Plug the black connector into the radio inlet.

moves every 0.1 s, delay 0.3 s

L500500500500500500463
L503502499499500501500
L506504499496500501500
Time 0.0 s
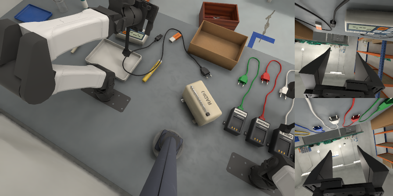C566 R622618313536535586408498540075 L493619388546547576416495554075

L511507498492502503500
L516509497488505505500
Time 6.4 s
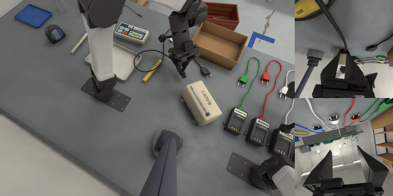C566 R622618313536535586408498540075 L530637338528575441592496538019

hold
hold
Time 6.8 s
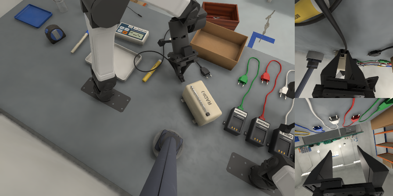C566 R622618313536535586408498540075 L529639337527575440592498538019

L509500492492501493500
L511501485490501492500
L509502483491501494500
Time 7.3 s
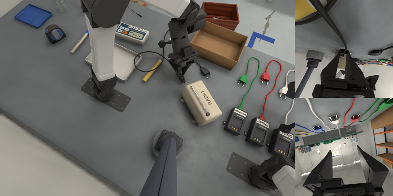C566 R622618313536535586408498540075 L531639336530571436592495538019

L503500487
L501499491500501500500
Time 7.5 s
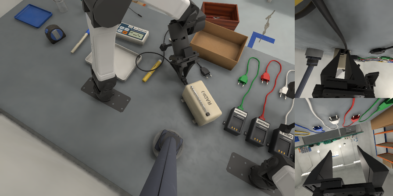C566 R622618313536535586408498540075 L533640333532566433592494538019

L501498494
L501499496500501499500
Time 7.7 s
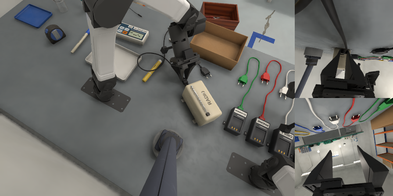C566 R622618313536535586408498540075 L533640331532565432592494538019

hold
L500499498
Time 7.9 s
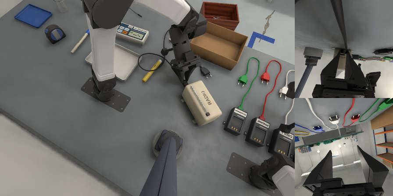C566 R622618313536535586408498540075 L533640329532565431592494538019

hold
hold
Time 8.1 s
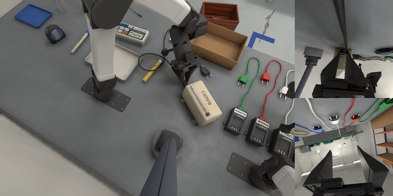C566 R622618313536535586408498540075 L533640329532565431593494537019

hold
L502499497
L503498495500500499500
L503498494
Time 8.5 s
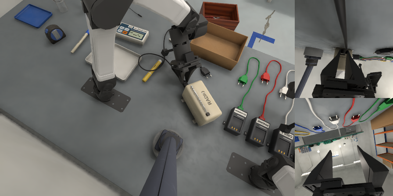C566 R622618313536535586408498540075 L533640329532565431593494537019

L502498494
L502499494
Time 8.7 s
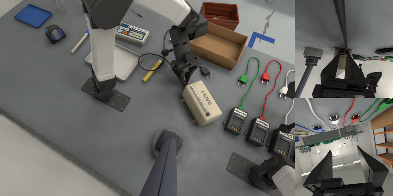C566 R622618313536535586408498540075 L534640328532565431593494537019

L502499494
L502498493499500499500
